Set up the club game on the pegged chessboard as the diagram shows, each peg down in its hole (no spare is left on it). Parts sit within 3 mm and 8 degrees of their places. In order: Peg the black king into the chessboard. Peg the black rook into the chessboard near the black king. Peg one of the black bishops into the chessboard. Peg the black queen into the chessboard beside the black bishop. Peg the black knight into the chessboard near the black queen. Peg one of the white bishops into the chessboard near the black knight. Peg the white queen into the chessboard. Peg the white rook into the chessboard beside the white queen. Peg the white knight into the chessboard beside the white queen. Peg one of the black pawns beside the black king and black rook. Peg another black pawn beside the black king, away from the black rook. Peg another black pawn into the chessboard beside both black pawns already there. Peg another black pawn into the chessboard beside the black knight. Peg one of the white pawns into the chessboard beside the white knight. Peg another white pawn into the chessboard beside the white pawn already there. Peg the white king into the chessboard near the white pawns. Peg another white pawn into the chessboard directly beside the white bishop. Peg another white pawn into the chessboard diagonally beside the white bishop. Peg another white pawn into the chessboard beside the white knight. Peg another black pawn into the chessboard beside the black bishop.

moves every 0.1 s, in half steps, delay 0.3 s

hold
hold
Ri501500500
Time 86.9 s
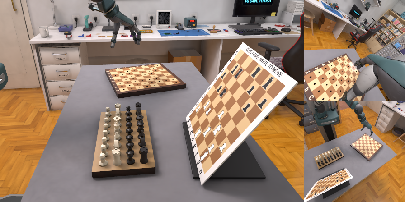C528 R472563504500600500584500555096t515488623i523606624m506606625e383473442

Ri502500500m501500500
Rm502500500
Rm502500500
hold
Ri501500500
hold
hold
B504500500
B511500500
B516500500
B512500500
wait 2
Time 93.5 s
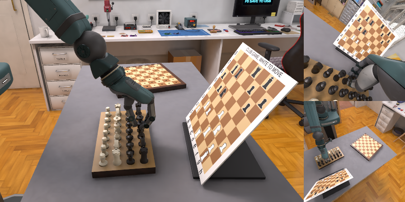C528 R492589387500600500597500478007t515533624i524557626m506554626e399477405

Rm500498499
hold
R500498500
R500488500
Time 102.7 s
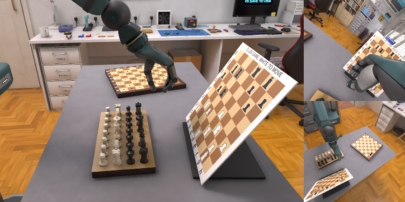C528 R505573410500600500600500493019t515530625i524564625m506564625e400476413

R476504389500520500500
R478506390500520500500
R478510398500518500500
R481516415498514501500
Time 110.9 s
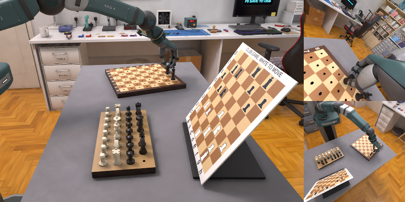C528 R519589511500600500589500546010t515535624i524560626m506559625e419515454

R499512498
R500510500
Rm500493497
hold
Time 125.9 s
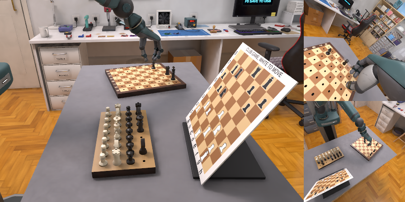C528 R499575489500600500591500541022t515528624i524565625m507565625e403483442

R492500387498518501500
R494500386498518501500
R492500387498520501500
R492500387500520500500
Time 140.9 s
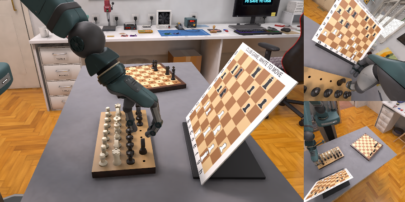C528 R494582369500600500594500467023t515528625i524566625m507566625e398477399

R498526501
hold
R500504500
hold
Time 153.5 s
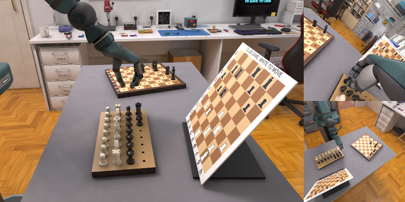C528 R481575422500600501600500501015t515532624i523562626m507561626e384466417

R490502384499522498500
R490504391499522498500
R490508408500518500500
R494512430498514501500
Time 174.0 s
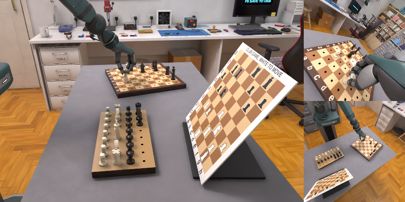C528 R472590494500600500586500551007t515535624i524559625m506556624e394477443

Rt500496500i500503501m500506501
Rt500499500m500501500
Rm500498500
R500498500
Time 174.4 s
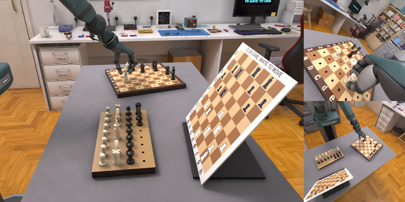C528 R472590494500600500586500551024t515528624i524567625m506566625e394477443

R500494500
R501488502
R501474502
R500460497
R501448474500504500500
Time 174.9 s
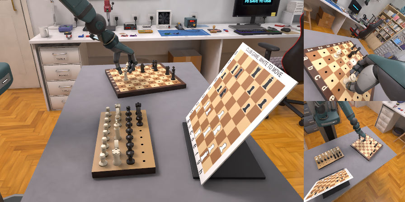C528 R472589494500600500586500551025t515527624i524567626m506567625e393477443

R503444449500510500500i500498499
R505456418500516500500t500504499i500496499m500498499
R505476398500518500500t500503500i500498500m500498500
R507490387498522501500t500503500i500499500m500499500
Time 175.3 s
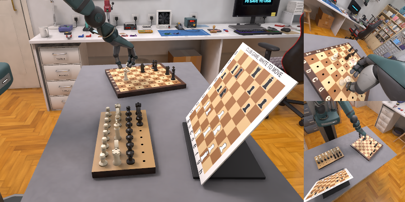C528 R472583494500600500586500551025t515527624i524567626m506567625e390473441

R507496384498522501500t501506499i500497499m500497499
R507498384500522500500t500501500i500499500m500499500
R506498382500524500500t500503499i500498500m500498500
R508500381498524501500t499497501i500502501m500501501
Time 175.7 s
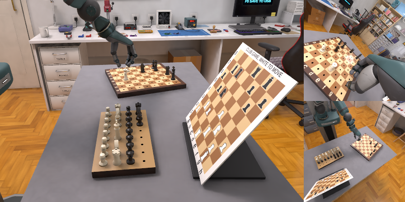C528 R473575473500600500592500538020t515529624i524564625m506565625e384468431

R509500380498524501500
R508502381500526500500
R508500381500526500500t500499500
R507500379497526500500
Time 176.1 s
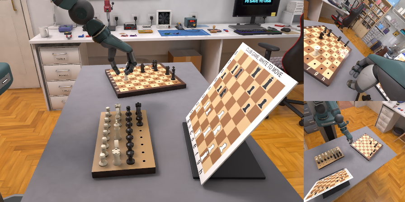C528 R474575449500600501598500522016t515532624i524562625m506563625e381465424

R507500379497524500500
R507500379497526500500
R507500379500526500500
R507500379498526501500
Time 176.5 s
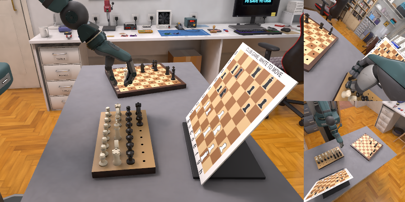C528 R475575425500600501600500503019t515530624i524564626m506564625e380465418

R507500379498524501500
R507502379497524500500
R507502379499524498500
R505502380499522498500
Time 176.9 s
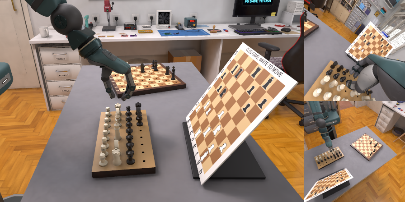C528 R476575401500600501599500484020t515530624i524564626m506564625e381465412

R505506388498520501500
R503508404498516501500
R501512426500514500500
R500516456499508498500
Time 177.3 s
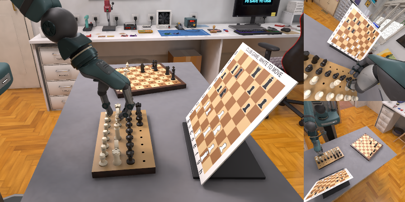C528 R478575377500600500595500468020t515530624i524564626m506564625e384467404

R499520478
R500514493
R500506497
R499500498500500500500
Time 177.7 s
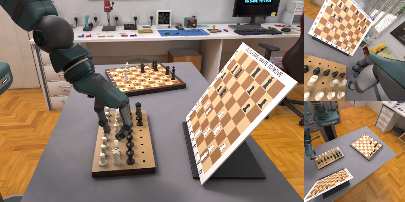C528 R478578362500600500591500458020t515530624i524564626m506564625e388470399

hold
R500502500
R501516502
R501532502
R500538500
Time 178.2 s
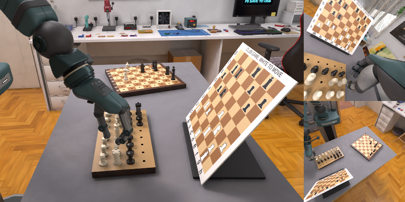C528 R478580361500600500591500458020t515530624i524564626m506564625e389471398

R500538500
R500532500
R500524500
R500512500
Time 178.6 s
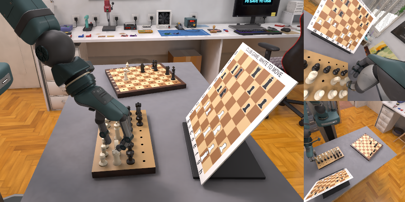C528 R478584361500600500591500458020t515530624i524564626m506564625e391473397

hold
hold
Rt500505500i500494500m500495500
hold
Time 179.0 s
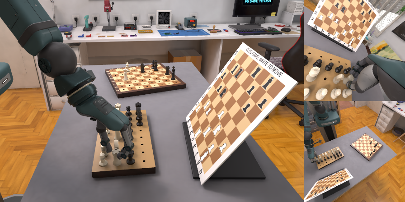C528 R478590361500600500591500458020t515530624i524564626m506564625e394475395

Ri500493499m500495500
Rt500499500i500498499m500495500
Rm500495500
Rt501507498i499496499m500499499
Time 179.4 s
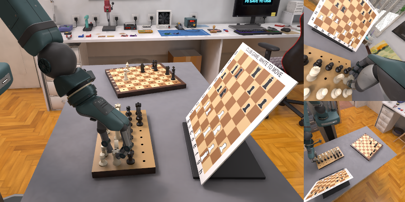C528 R478590361500600500591500458013t515532625i524560626m506560625e394475395

Rt502514496i499494499m500498498
Rt501514496
Ri499493498m500496498
Rt501510497
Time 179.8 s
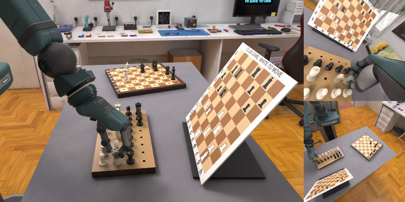C528 R478590361500600500591500458012t515532624i524559626m506558626e394475395

hold
hold
R500490500
R500476500
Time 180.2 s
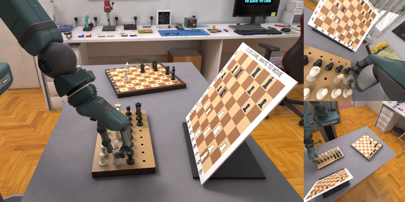C528 R478590361500600500591500458010t515534624i525559626m506559625e394475395

R500462500
R500450500
R499432508
R496422522500496500500
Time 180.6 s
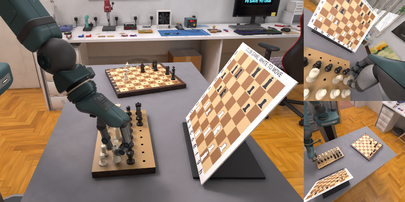C528 R478588361500600500591500458010t515534624i525559626m506559625e393474396

R494438556500490500500
R490464589500484500500
R487484605501480502500
R487492608501478502500t503512497i498492497m500494497
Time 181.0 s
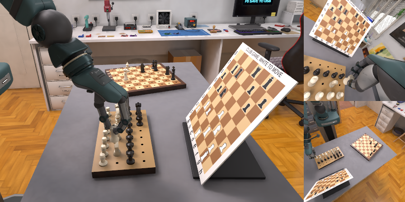C528 R478573364500600500592500460010t515534624i525559626m506559625e386469400

R488496610500478500500t503513496i498491497
R488498613502478499500t503515496m499493497
R489500614501478502500t502515495
R489500614501476502500
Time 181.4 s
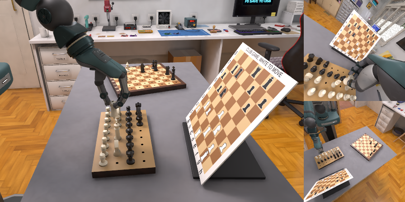C528 R475569386500600500597500474010t515533624i525559626m507558625e378465408

R489500614500476500500i497490496m500494497
R489500614502476499500
R487500615501474502500
R488500617501474502500
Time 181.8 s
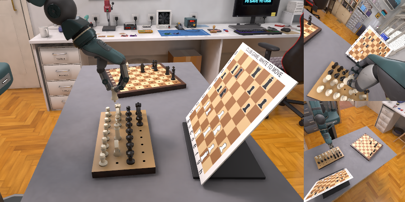C528 R472569408500600500600500491009t515534624i525559626m506558625e374463413

R487502615502474499500
R487502615502474499500
R487500615501476502500
R487500615501476502500
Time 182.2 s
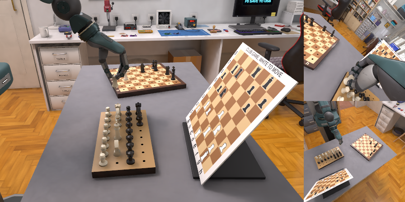C528 R470569432500600500600500510010t515534624i524559626m506558625e372462418

R485500617502476499500
R485502617502476499500
R485502617500476500500
R487504615500476500500
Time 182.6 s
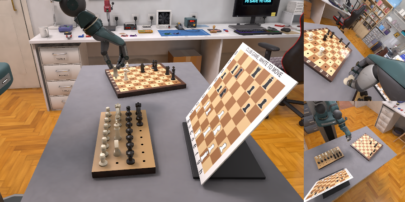C528 R467569454500600500596500528010t515534624i524559626m506558625e373463423

R487512615502478499500
R486520614503480500500
R486536604501482502500
R488550590500484500500
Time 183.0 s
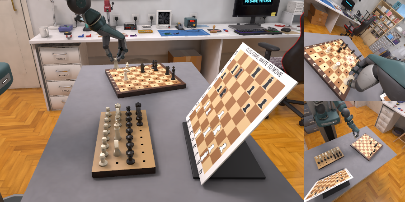C528 R465570478500600500590500544010t515534624i524559626m506558625e376464429

R490556561502488499500
R495554534502494499500
R497544512t502513496i499492497m500496498
R498532504t502510497i499493498m500497499
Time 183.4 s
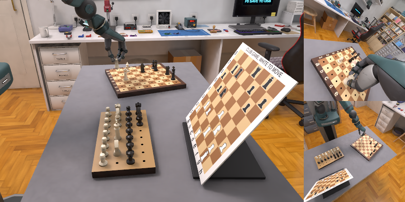C528 R463578497499600500583501556010t515534624i524559626m506558625e383469439

R498518501
hold
hold
hold
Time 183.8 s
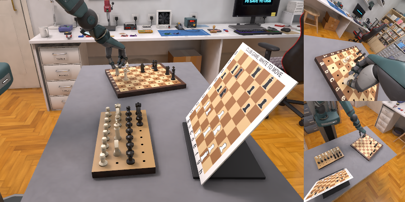C528 R462586500500600500582500557010t515534624i525559626m506558625e388473444

R499502498
R499504498
R499506498
R500508500
R500510500
R500512500t502511497i498492497
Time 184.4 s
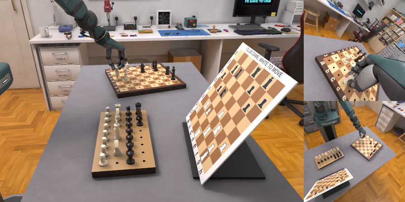C528 R462587500500600500582500557010t515534624i525559626m506559625e388474444

Rt502513496i498491497m500495498
Rt502514496i498491497
Rt502515495i498491497m500494498
Rt501513496i498493497m499495498
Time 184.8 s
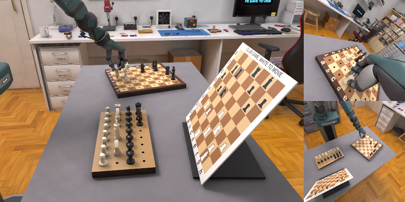C528 R462588500500600500582500557010t515534624i524559626m506558625e389474444

Rt501512497
R499504498t501513496
R497510500t502513496
R497512500
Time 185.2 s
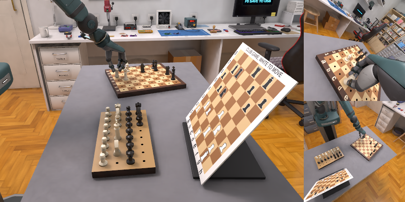C528 R462590500500600500582500557010t515534624i524558625m506559625e389475445

R497510500
R500506500
R500504500t502515495i498491497m500493497
Rt502517495i498490497
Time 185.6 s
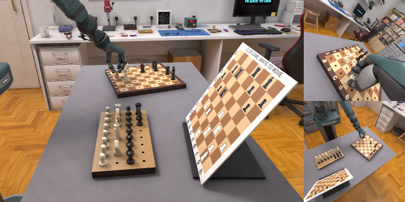C528 R461591500500600500582500557010t515534624i524558625m506559625e390475445

Rt503518493m500492496
Rt503521492i498488495m500490495
R500506500t503522491i497487495
R500508500t503522491
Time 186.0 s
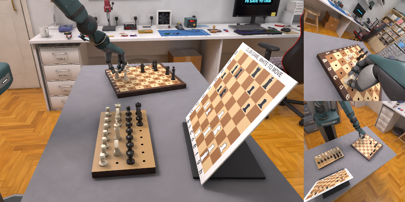C528 R461591500500600500582500557009t515534624i524558625m506559625e390475445

Rt503523491m500489495
hold
hold
hold
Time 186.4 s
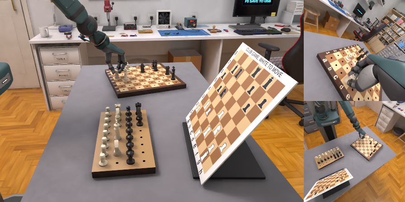C528 R461592500500600500582500557008t515534624i524557625m506559625e390475445

R500502500t502518494i498491497m500492497
Rt501506498i499497499m500497499
Rt500499500i500501500m500501500
Rt500497500i500503500m500503500
Rt500496500i500505500m500505500
Rt500495500i500507500m500506500
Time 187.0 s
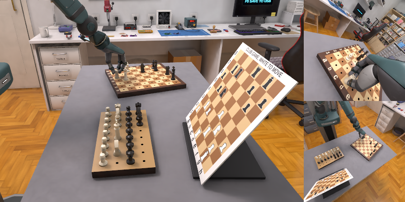C528 R461592500500600500582500557010t515534624i524558625m507559625e390475445

Rt501497500
Ri500503500m500502500
R500498500
R500494500
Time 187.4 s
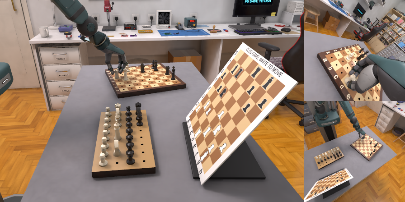C528 R461592500500600500582500557017t514530624i524562625m506563625e390475446

R500488500
R500476500
R501460494
R504444475500504500500
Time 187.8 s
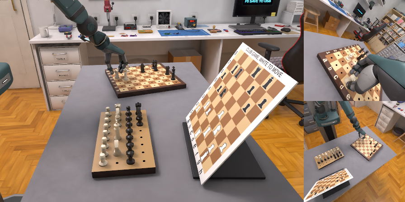C528 R461592500500600500582500557023t515528624i524566625m506566625e390475445

R505438449500510500500
R510450421500514500500
R512466400500520500500
R516482389500522500500
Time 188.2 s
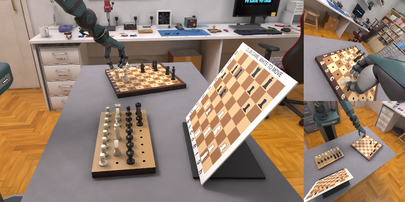C528 R462584498500600500583500556023t515528624i524566625m506566625e386472442

R516490385498524501500
R516496382498524501500
R516500382498524501500
R516500382500526500500
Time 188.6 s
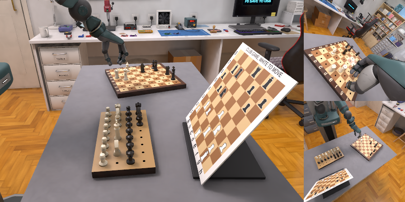C528 R464576479500600501590499544023t515528624i524566625m506566625e379466432

R516500382500526500500
R517500379497526500500
R517502379497526500500
R517502379498526501500
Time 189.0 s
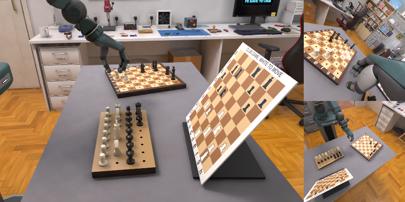C528 R466575455500600501596500527023t515528624i524566625m506566625e377464425

R517500379500526500500
R515500381499526498500
R515500378499526498500
R515500378498526501500
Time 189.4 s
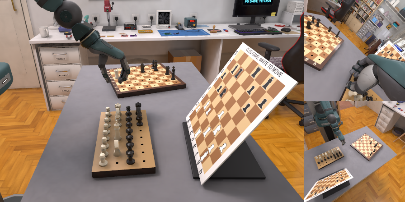C528 R469575431500600500600500508023t515528624i524566625m506566625e376463419

R515502378498526501500
R514502379500524500500
R514502379499524498500
R513504382499522498500
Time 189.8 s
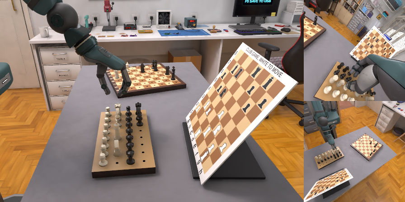C528 R472575410500600500600500491023t515528624i524566625m506566625e378464413

R512506387500522500500
R510510404500518500500
R508512425498512501500
R504518455497506500500
